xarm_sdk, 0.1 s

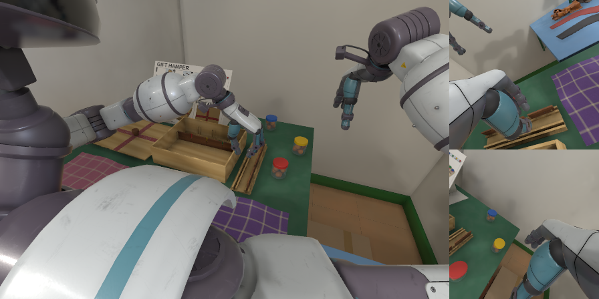R 689 -439 1081, -1 0 -100, 100 0 -1, 119, tips 21 -14 152, 30 130 154, 6 130 155. L 607 -167 932, 0 0 -100, -11 99 0, 18, tips 21 -39 153, 30 -77 154, 6 -77 155. Base. Camera 28 -269 1376, 77 23 -60, 29 -96 1
right.set_servo_cartesian([689.4, -439.4, 1080.7, -179.4, 0.0, 90.0])
right.set_gripper_position(850)
right.move_thumb(21.3, -13.6, 151.9)
right.move_index(30.0, 129.6, 153.6)
right.move_middle(5.7, 130.2, 154.5)
left.set_servo_cartesian([607.3, -167.3, 931.7, 179.7, -0.2, -174.0])
left.set_gripper_position(125)
left.move_thumb(21.3, -38.8, 153.0)
left.move_index(30.1, -76.5, 154.4)
left.move_middle(5.7, -77.1, 154.7)
base.move(0.0, 0.0, 0.0)

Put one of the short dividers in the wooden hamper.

right.set_servo_cartesian([689.4, -439.8, 1080.4, -179.4, -0.1, 90.0])
right.move_thumb(21.2, -13.5, 151.9)
left.set_servo_cartesian([589.7, -196.4, 910.7, 180.2, -0.3, -182.5])
left.set_gripper_position(124)
left.move_thumb(21.4, -39.3, 153.0)
left.move_index(30.0, -77.1, 154.2)
left.move_middle(5.8, -77.4, 154.8)
